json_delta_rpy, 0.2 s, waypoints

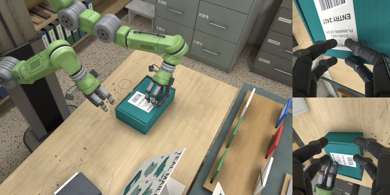R 537 79 179, 38 25 -89, -92 0 -39, 43, tips 18 -30 146, 18 30 147, -18 30 146, -18 -30 147. L 625 274 97, 10 -55 -83, 10 83 -54, 12, tips 20 13 145, 18 -15 146, -18 -15 147, -18 15 147. Base. Camera 1067 -226 934, -45 45 -77, 70 71 1

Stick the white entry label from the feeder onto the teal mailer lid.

{"right": {"position": {"x": 0.7, "y": 0.3, "z": -0.6}, "rotation": {"roll": 0.0, "pitch": 0.1, "yaw": 0.0}, "thumb": {"thumb_x": 0.0, "thumb_y": -0.1, "thumb_z": 0.0}, "index": {"index_x": 0.0, "index_y": -0.5, "index_z": -0.5}, "middle": {"middle_x": 0.0, "middle_y": 0.2, "middle_z": 0.0}, "ring": {"ring_x": 0.0, "ring_y": -0.2, "ring_z": 0.0}}, "left": {"position": {"x": 25.3, "y": -7.6, "z": -5.1}, "rotation": {"roll": 0.1, "pitch": -0.7, "yaw": 0.1}, "grip": 0.21, "thumb": {"thumb_x": -0.7, "thumb_y": 15.0, "thumb_z": 4.2}, "index": {"index_x": 0.0, "index_y": 0.1, "index_z": 0.0}, "middle": {"middle_x": 0.0, "middle_y": -0.1, "middle_z": 0.1}, "ring": {"ring_x": 0.0, "ring_y": 0.5, "ring_z": 0.0}}, "base": {"forward": 0.1, "left": 0.0, "turn_left": 0.0}}
